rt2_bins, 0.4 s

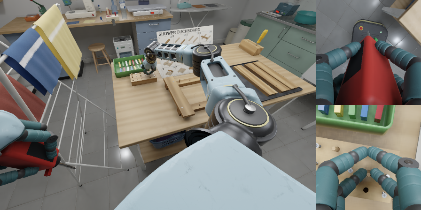R 644 -505 63, 45 -16 -88, -33 -94 0, 0, tips 19 -7 130, 19 6 130, -19 10 132, -19 -10 132. L 330 75 300, 0 0 -100, 20 -98 0, 16, tips 20 16 129, 19 -17 129, -19 -16 129, -19 18 130. Base. Head -46 52. Camera 107 -55 553, 43 -44 -78, -71 -70 0

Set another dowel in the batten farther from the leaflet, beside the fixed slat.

0 124 128 154 128 128 128 255 128 128 128 128 128 128 128 128 128 128 128 128 128 128 128 128 128 128 251 128 128 128 128 128 128 128 128 128 128 128 128 128 128 128 128 128
